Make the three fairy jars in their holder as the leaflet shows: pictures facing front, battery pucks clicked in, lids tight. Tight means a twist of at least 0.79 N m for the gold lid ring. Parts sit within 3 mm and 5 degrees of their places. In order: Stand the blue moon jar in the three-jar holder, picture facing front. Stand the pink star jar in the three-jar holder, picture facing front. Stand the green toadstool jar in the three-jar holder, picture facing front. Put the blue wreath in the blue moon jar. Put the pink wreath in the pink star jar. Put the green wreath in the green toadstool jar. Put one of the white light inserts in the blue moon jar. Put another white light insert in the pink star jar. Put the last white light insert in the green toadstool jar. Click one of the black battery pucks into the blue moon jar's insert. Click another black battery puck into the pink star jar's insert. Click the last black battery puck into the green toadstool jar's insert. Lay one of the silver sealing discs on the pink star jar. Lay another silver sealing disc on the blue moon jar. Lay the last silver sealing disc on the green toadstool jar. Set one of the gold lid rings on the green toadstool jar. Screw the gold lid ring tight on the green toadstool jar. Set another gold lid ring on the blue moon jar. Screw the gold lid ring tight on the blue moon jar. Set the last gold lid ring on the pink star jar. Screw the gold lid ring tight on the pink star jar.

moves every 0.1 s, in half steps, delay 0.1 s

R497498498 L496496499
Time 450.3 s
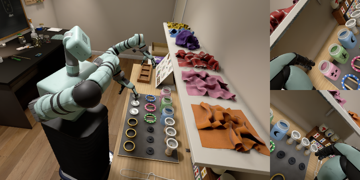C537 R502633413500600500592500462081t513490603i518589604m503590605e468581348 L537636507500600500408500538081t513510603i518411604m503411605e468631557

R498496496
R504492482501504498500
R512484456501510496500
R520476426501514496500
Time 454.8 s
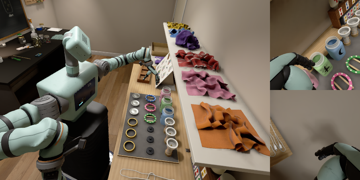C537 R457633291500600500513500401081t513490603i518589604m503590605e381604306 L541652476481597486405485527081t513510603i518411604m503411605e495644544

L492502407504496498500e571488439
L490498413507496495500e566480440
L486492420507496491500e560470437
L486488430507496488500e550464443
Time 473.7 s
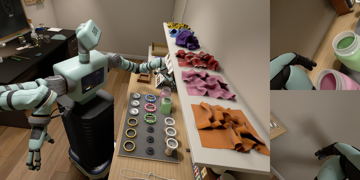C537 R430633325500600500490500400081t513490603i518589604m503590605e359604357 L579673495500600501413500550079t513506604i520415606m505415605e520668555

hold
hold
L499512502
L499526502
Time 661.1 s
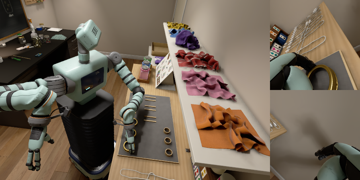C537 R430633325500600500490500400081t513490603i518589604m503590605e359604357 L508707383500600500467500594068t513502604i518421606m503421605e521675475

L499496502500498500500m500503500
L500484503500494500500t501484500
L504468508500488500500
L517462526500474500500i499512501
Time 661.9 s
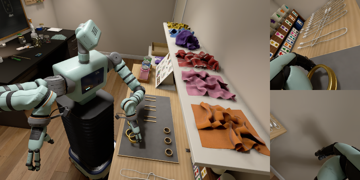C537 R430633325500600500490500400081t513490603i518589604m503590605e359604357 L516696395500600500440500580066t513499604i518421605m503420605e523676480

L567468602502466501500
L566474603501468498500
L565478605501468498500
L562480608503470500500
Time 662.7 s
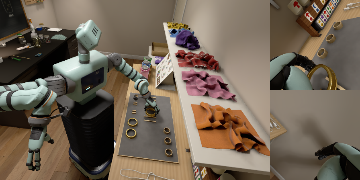C537 R430633325500600500490500400081t513490603i518589604m503590605e359604357 L544687441500600499409501542066t513499604i518421605m503420605e531677515

L552486615503468500500
L548486617501468498500e486476596
L542486618501468498500e477476594
L538486619501468498500e472470590
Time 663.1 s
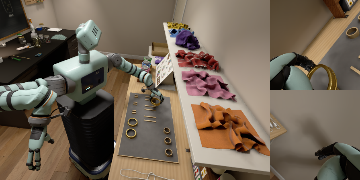C537 R430633325500600500490500400081t513490603i518589604m503590605e359604357 L555684466501600499402501520066t513499604i518421605m503420605e529672536

L535486620500466500500e466468588
L530486620502466501500e461468581
L526484622503464500500e456470575
L522482624503462500500e451474568
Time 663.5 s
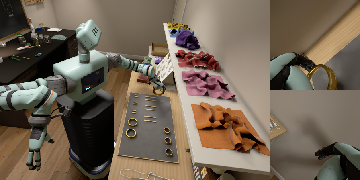C537 R430633325500600500490500400081t513490603i518589604m503590605e359604357 L563681492501600499400501494066t513499604i518421605m503420605e521666556

L517482623501462498500e447478560
L513482622501462498500e447480555
L507480623503460500500e448482546
L503480625503458500500e449486539
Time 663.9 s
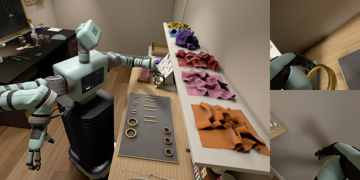C537 R430633325500600500490500400081t513490603i518589604m503590605e359604357 L566678518501600499406501466066t513499604i518421605m503420605e509662569

L499480624503456500500e451486536
L496480624503454500500e454484532
L493478625503454500500
L489480624503454500500t502485500i498512500e454460535
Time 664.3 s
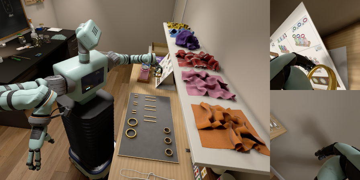C537 R431633325500600500490500400081t513490603i518589604m503590605e360604357 L566673545502600500422501437066t513499604i518421605m503420605e498659577

L486480624503452500500
L483480624503452500500
L482482623503452500500e467460522
L482484623502450501500e471460520
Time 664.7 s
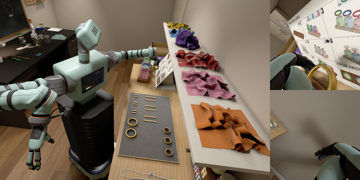C537 R430633325500600500490500400081t513490603i518589604m503590605e360604357 L563670572501600501449502414066t514499604i517421605m503420605e489653583

L480484622500450500500
L477488622500450500500
L476494624502448501500
L474500623503448500500t499485500i500512501
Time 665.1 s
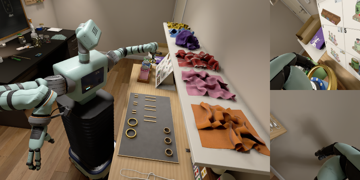C537 R430633325500600500490500400081t513490603i518589604m503590605e360604357 L559667599500600501485501401066t514499604i517421605m503420605e485646586

L473504621501450498500e512500497
L475508613500452500500
L476512598500458500500
L480510574501468498500
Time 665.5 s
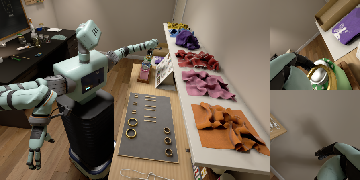C537 R430633325500600500490500400081t513490603i518589604m503590605e360604357 L554669624500600500521500402066t513499604i517421605m503420605e488645586

L487508548503478500500
L492502527502488501500
hold
hold
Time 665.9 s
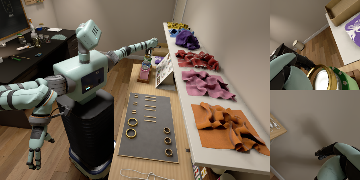C537 R431633325500600500490500400081t513490603i518589604m503590605e360604357 L552671634499600499535500406066t513499604i517421605m503420605e492643585

hold
hold
hold
L497498498
hold
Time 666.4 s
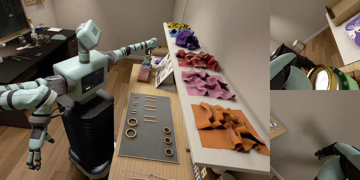C537 R431633325500600500490500400081t513490603i518589604m503590605e360604357 L552671633500600500535500406066t513499604i517421605m503420605e492643585

L498496499
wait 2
L498500499
L501502498499500502500
L501504498
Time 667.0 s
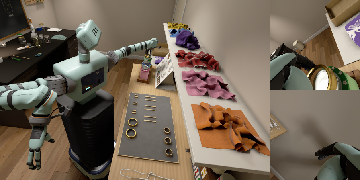C537 R431633325500600500490500400081t513490603i518589604m503590605e360604357 L552671633500600500535500406066t513499604i517421605m503420605e491643585

L500504497
L498504499
L497504500
L497504500
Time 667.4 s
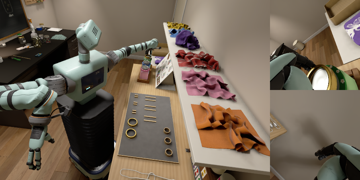C537 R431633325500600500490500400081t513490603i518589604m503590605e360604357 L552673633499600499535500406066t513499604i517421605m503420605e492643585

L497504500
L498504499
L498502499
L498500499
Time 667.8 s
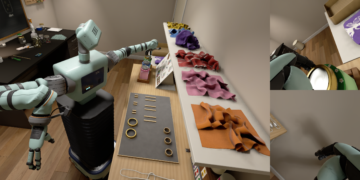C537 R430633325500600500490500400081t513490603i518589604m503590605e360604357 L552675633499600499535500406066t513499604i517421605m503420605e492644585

L497500500
hold
hold
L497500500500522500500t501479499i499516500m501506500
L497502500500548500500t501477499i499518500m501507500
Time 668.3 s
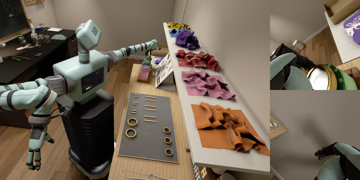C537 R430633325500600500490500400081t513490603i518589604m503590605e360604357 L552675633499600500533500405066t513499604i517421605m503420605e492644585

L496502499500570500500t501475499i499519500m501508500
L494502498500588500500
L493502499500596500500
L494502501498596499500
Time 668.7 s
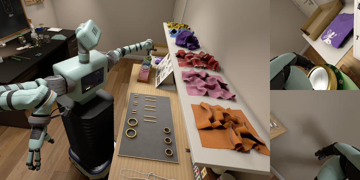C537 R430633325500600500490500400081t513490603i518589604m503590605e360604357 L552675632498600501476500403066t514499604i517421605m503421605e479648587

L496502499498596499500i500518500
L496502499500598500500
L496502502500598500500
L496502502500596500500
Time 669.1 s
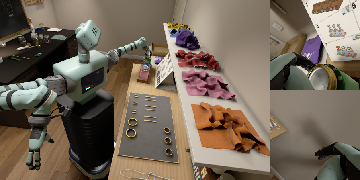C537 R430633325500600500490500400081t513490603i518589604m503590605e360604357 L551675632499600501417500444066t514499605i517421605m503421605e470651587

L494502501498596499500t498475498
L496502502498594499500
L497502500501578498500
L497500500501558498500
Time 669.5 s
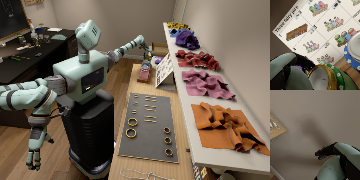C537 R430633325500600500490500400081t513490603i518589604m503590605e360604357 L550675632500600501401500510066t513499604i518421605m504420605e476649587

L500500500500534500500
L500500500
hold
hold
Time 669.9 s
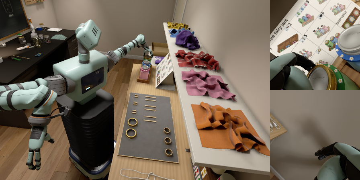C537 R430633325500600500490500400081t513490603i518589604m503590605e360604357 L550675632501600501405501530066t512499604i518421605m504420605e484645587

Lt500485500i499511500m501504500
L500498500t500497500i500502500m500501500
L500496500t500501500i500499500m500499500
L499494502500496500500t500501500i500498500m500498500
L498494499500478500500t500502500i500498500m500498500
L498496499500456500500t500502500i500498500m500497500e459532501
L497496500500430500500t500507500i500494500m500493500
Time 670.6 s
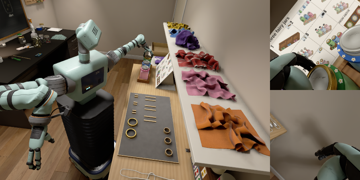C537 R431633326500600500490500400081t513490603i518589604m503590605e360604357 L550675632500600501403500523071t512502604i518419605m504418605e481646587

L499496502500412500500t500507500i500495500m500493500
L500498500498408499500i500496500m500495500e453510501
L500498500498406499500t501501500m500500499
L500498500498404499500m500501500
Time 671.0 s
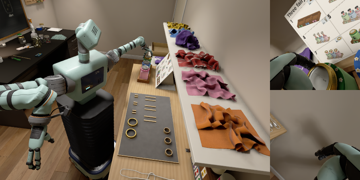C537 R430633326500600500490500400081t513490603i518589604m503590605e360604357 L550675633499600501407500463081t512509604i518413605m504411605e470651587

L502496501500404497500e509482505
L502496501500404497500
L502498501498404499500
L502498501500404500500
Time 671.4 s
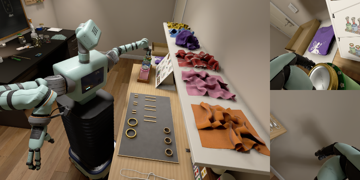C537 R430633325500600500490500400081t513490603i518589604m503590605e360604357 L550675633500600500456500410081t513509604i518412605m504412605e471647588

L502496501500408500500
L500494500500422500500
L498494499500442500500
L497496500500468500500
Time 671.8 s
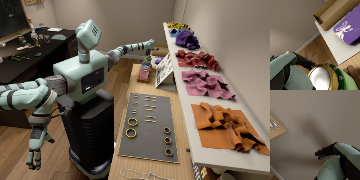C537 R431633325500600500490500400081t513490603i518589604m503590605e360604357 L551675633500600500521500402081t513509604i518412605m504412605e485642587

hold
hold
hold
L498496499t500497501i500503501m500502500
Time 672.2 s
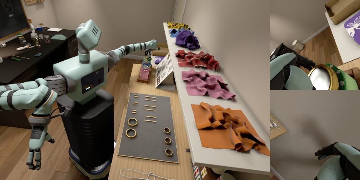C537 R430633325500600500490500400081t513490603i518589604m503590605e360604357 L551675633500600500535500406081t513509604i518412605m504412605e489641586

Lt500492501i500508501m500508500
Lt500488501i500512501m500512500
Lt500489500i500510500m500512500
Lt500502500i500501500m500502500
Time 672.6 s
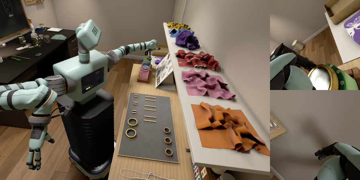C537 R431633325500600500490500400081t513490603i518589604m503590605e360604357 L551675633500600500535500406070t513502605i518420606m504419605e489641586

Lt500493502i500501501
Lt500483502i499507502m500502500
Lt501476501i499512501m500505500
L498498499500504500500m500506500
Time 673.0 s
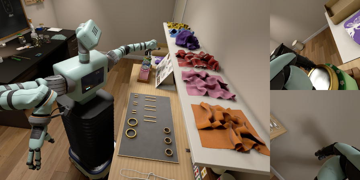C537 R430633325500600500490500400081t513490603i518589604m503590605e360604357 L551675633500600500535500406068t513501606i518420606m504420605e489641586

L497498500500522500500i500514501m500507500
L497498500500544500500t500481500
L498498499500568500500
L498498499498588499500
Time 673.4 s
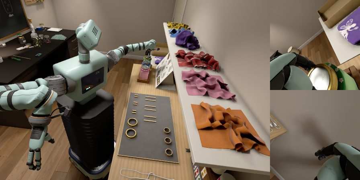C537 R431633325500600500490500400081t513490603i518589604m503590605e360604357 L551675633500600500518500402066t514499606i518420606m503420605e484642587

L498498499498596499500
L498498499500596500500
L498500499500596500500
L500500497500596500500
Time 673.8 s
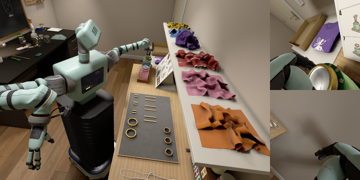C537 R430633325500600500490500400081t513490603i518589604m503590605e360604357 L551675633500600500451500413066t514499606i518420606m503421605e471648588

L498498499500596500500
L497500500500596500500
L498500499500596500500e545498498
L500498497500592500500
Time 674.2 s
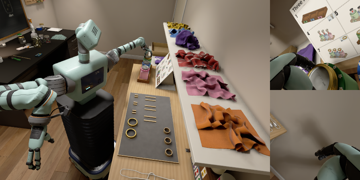C537 R430633325500600500490500400081t513490603i518589604m503590605e360604357 L550676633500600500405500468066t513499606i518420606m503421605e470650588

L500498497500578500500
L498498499502558501500
L500498497502532501500
hold
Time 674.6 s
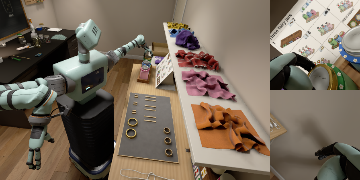C537 R430633326500600500490500400081t513490603i518589604m503590605e360604357 L550676633501600499403501526066t513500605i518421606m503421605e483645587

hold
L498496499t499485501i500509501m501505500
L498494499t500495501i500503501m500502500
Lt500501500i500499500m500499500
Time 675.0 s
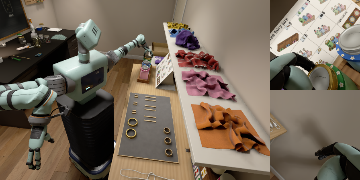C537 R430633326500600500490500400081t513490603i518589604m503590605e360604357 L550676633500600500405500530066t513500605i518421606m503421606e485644587

L498492499500498500500t500501500i500499500
L498492499500478500500t500501500i500498500m500498500
L498494499502454501500t500502500i500498500m500497500
L497496500502432501500t501502500i500497500m500496500
